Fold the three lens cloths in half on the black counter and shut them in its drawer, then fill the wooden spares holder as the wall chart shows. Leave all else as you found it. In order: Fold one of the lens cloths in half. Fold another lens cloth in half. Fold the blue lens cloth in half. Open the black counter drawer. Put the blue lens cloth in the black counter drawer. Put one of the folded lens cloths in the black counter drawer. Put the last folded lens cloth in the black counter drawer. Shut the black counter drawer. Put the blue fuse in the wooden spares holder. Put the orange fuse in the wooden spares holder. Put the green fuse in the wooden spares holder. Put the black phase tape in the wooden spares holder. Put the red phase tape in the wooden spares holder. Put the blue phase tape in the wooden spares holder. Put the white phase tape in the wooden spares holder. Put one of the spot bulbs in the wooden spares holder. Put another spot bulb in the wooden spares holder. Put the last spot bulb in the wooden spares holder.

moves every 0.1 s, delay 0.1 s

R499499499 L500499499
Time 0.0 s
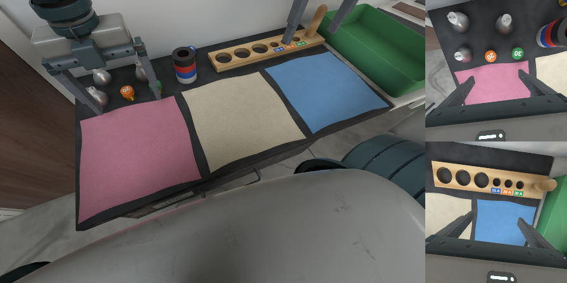C562 R565561363500600500594500533128e637509321 L451576320500600500594500534128e371520296 E480562

E501490
E503466
E506433
E509400
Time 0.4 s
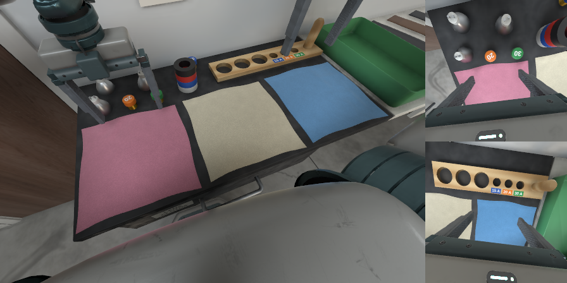C558 R565562361500600500594500533128e638510319 L452577319500600500594500533128e371521295 E481558

E512378
E513369
E512378
E509401
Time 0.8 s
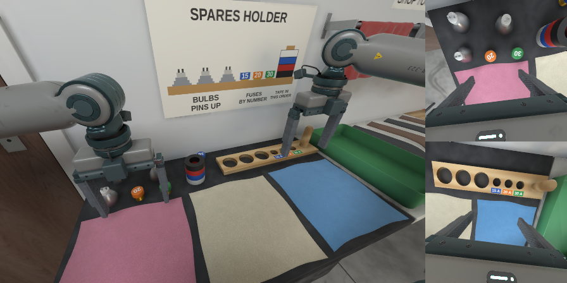C529 R571571351500600500596500528128e641520305 L456587315500600500596500528128e374531294 E483529

E506436
hold
hold
hold
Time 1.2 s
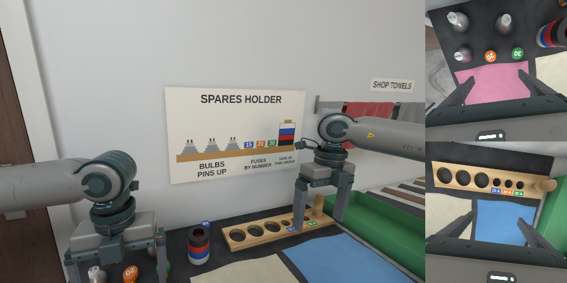C513 R574577347500600500597500526128e643526300 L458593314500600500597500526128e376537296 E485512

hold
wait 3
E509502
E530507
E558514
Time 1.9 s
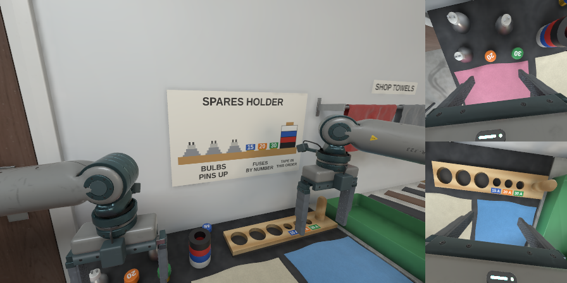C512 R577578346500600500597500524128e645526297 L460593315500600500597500524128e377537298 E486512

E588520
E615526
E638531
E654535
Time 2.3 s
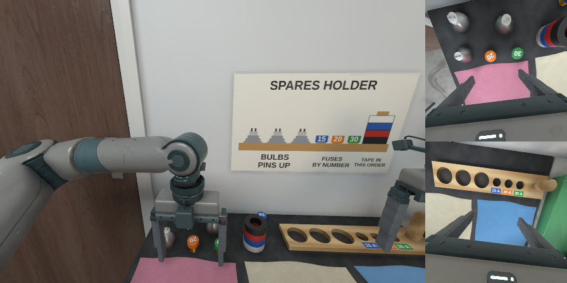C517 R616576309500600500599500485128e661524238 L496591325500600500599500486128e413535340 E508517

E664538
E666538
E661537
E648534
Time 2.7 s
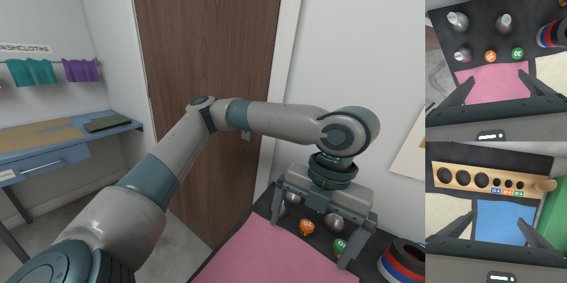C527 R642572216500600500566500425128e630520133 L560587306500600500566500425128e508531371 E549527

E628529
E603523
E573516
E542510
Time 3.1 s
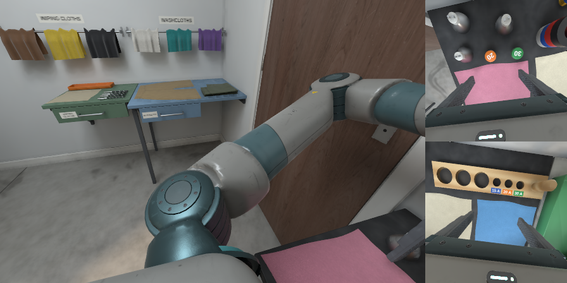C534 R615569146500600500517500401128e562518081 L592585265500600500517500401128e581529348 E580534

hold
hold
hold
hold
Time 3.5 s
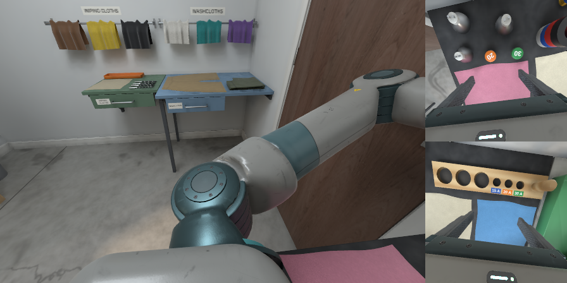C535 R605569135500600500507500400128e546517076 L595584256500600500507500400128e593528340 E586535

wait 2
E499500
E490500
E473500
E452500
E429500
